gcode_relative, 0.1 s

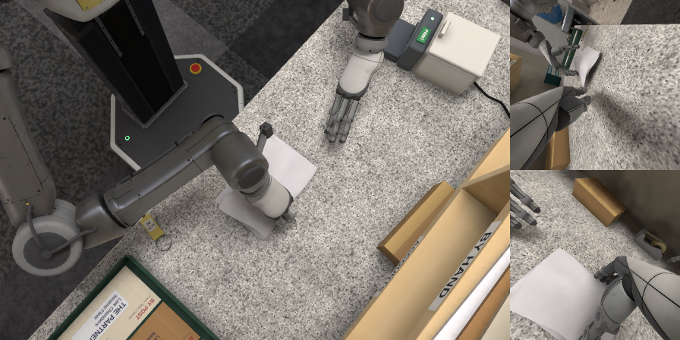R 528 -104 42, -31 -3 -95, 95 6 -31, 104, tips 9 -10 133, 25 111 135, 6 113 135, -11 113 131. L 562 204 37, 48 7 -87, -3 100 6, 38, tips 31 -105 101, 28 -152 108, 5 -165 110, -19 -157 105. Camera 623 -233 953, -15 17 -97, 75 66 -1

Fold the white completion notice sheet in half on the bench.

T1 G91 G1 X0.6 Y-0.8 Z-1.0
T2 G91 G1 X0.0 Y0.0 Z0.0 A0.0 B0.0 C0.0 S37.9
